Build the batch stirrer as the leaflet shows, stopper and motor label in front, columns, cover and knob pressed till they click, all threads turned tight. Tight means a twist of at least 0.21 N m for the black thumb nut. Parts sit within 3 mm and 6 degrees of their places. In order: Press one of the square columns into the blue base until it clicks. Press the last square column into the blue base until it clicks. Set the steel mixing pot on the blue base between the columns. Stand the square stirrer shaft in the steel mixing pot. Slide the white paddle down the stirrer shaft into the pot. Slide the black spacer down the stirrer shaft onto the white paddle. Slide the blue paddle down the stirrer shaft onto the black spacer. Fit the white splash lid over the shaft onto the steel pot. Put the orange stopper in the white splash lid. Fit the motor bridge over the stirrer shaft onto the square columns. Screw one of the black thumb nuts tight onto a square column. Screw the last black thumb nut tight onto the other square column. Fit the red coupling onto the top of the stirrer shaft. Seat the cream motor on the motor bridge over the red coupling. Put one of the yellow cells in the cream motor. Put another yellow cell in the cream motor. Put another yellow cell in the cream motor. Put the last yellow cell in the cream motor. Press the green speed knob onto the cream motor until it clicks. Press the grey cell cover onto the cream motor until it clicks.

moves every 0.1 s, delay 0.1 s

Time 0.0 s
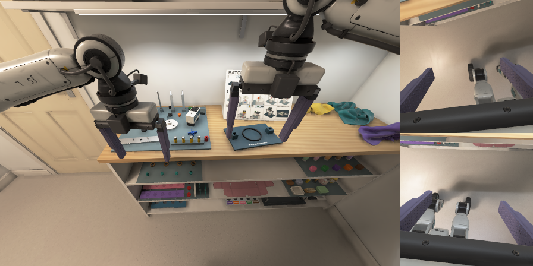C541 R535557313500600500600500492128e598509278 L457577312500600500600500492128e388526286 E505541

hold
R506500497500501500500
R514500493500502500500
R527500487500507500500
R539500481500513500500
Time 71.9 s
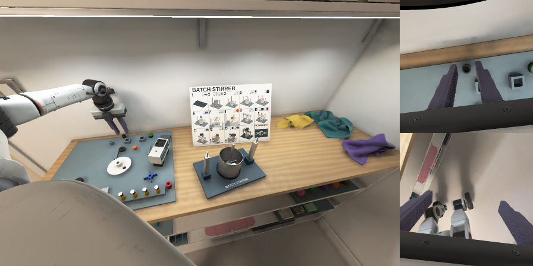C540 R597557250500600500553500415128e622517184 L393614388497598517598500520034e384537303 E533540

L500513500
L500515500
L499514500
L499509500
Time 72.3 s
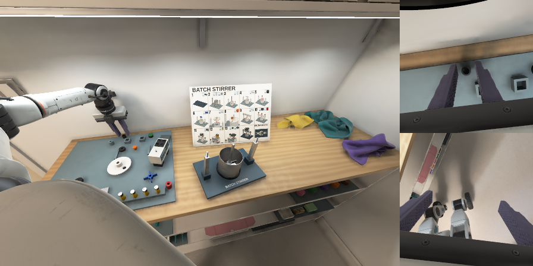C540 R597557250500600500553500415128e622517184 L393618388497598517598500520034e384537303 E533540

hold
hold
hold
L500500500500499500466
hold
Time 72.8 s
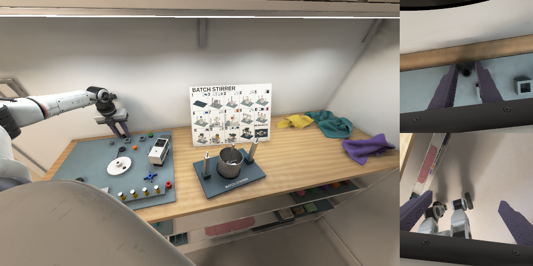C540 R597557250500600500553500415128e622517184 L392621388497598517598500520034e384538303 E533540

hold
hold
hold
hold
L502494500
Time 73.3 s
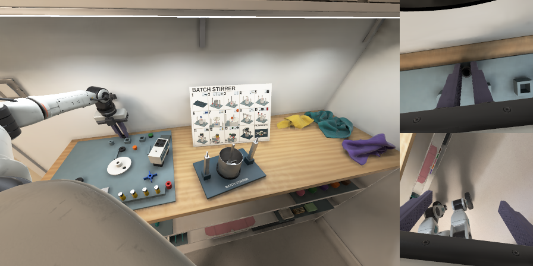C540 R597557250500600500553500415128e622517184 L392621388496598517598500521018e384538304 E533540

L504484499
L513476495
L530472489
L546472483500501500500
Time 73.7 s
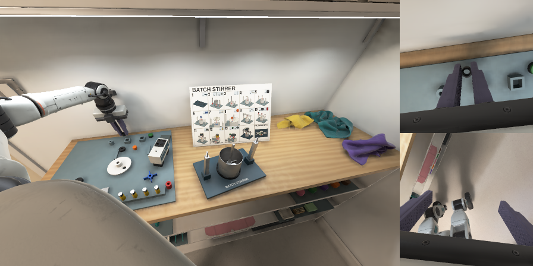C540 R597557250500600500553500415128e622517184 L395614387497598517598500521018e383537302 E533540

L555475479500502500500
L560479478499506500500
L562481478499512499500
L564483478499516499500
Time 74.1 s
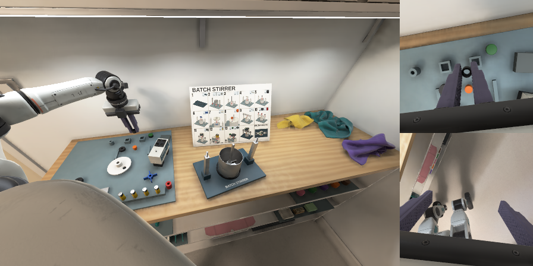C540 R597557250500600500553500415128e622517184 L418603378496598518599501516018e383535301 E533540

L564483477499519500500
L564484477499521500500
L563484478499522499500
L563484477499522499500e525501524
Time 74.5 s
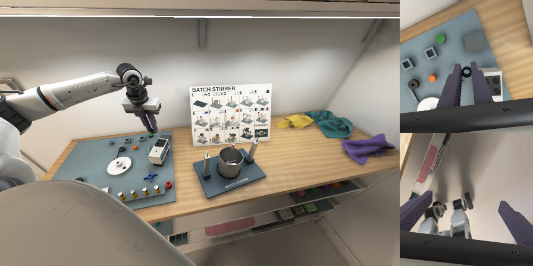C540 R597557250500600500553500415128e622517184 L446595368501598518599501488018e388537308 E533540

L563484477499522500500e529498526
L563484477500521500500
L563485476500521499500
L563485476499521499500
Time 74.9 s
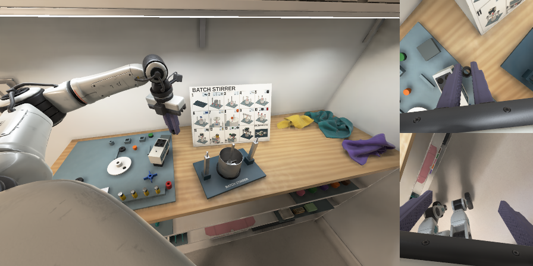C540 R597557250500600500553500415128e622517184 L475588358507598516590501456018e402537320 E533540

L563485476500521500500
L563486476500521500500
L563486475500520499500
L560487476500516499500
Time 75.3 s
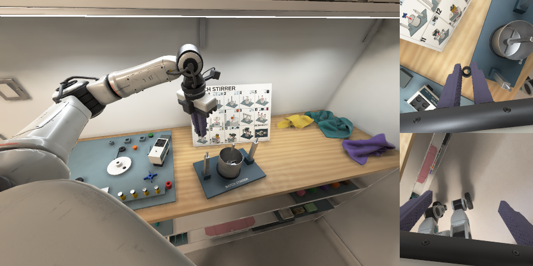C540 R596557250500600500553500415128e622517184 L503581347512599513571501429018e423536330 E533540

L555489478500510499500
L544495482500505499500
L530501488
L517503493
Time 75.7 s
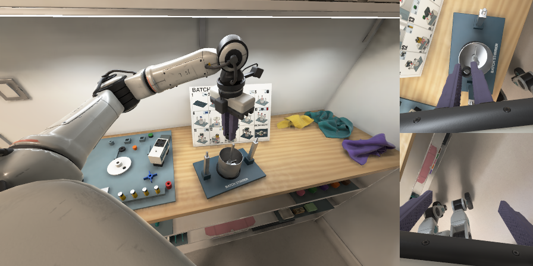C540 R596557250500600500553500415128e621517184 L527577338514599510558500418018e446534333 E533540

L507502497
L501501500
hold
hold
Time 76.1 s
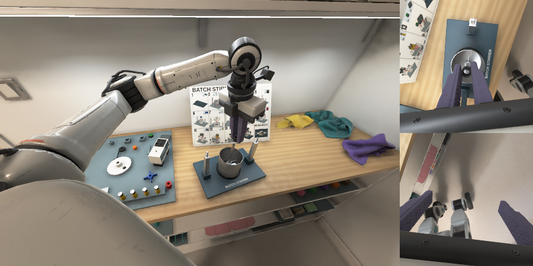C540 R597557250500600500553500415128e622517184 L531578336515598510558500418018e450534333 E533540

L499501499
L498502498
L497503498
L496504498
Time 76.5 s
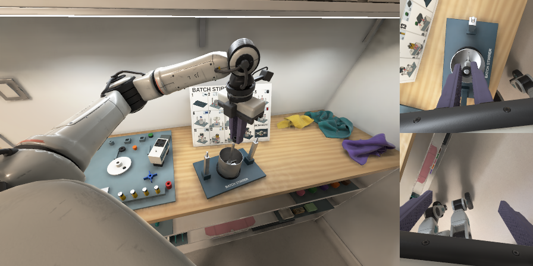C540 R597557250500600500553500415128e622517184 L531578335515598510558500418018e449534333 E533540

L496504498
L498505499
L500505499
L500505500
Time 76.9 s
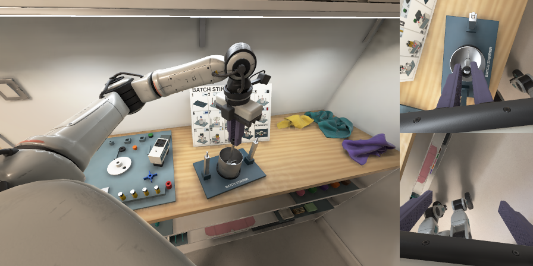C540 R597557250500600500553500415128e622517184 L529580335515598510558500418018e448535333 E533540

L500505500
L500506500
L500505500
hold
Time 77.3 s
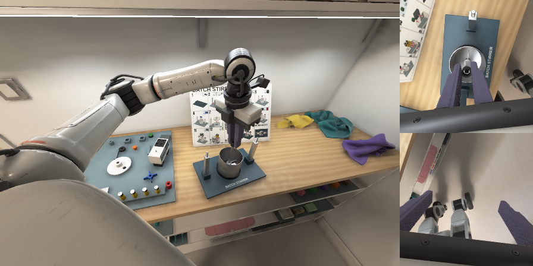C540 R597557250500600500553500415128e622517184 L529583335515598510558500418018e448537333 E533540

hold
L500502500
L500511500
L500522500
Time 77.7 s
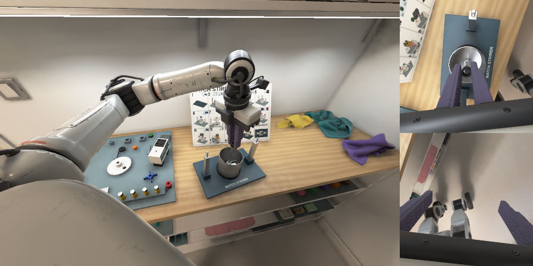C540 R597557250500600500553500415128e622517184 L529584335515598510558500418018e447537333 E533540

L500535500
L500543500
L500539500500500500500
L500529500
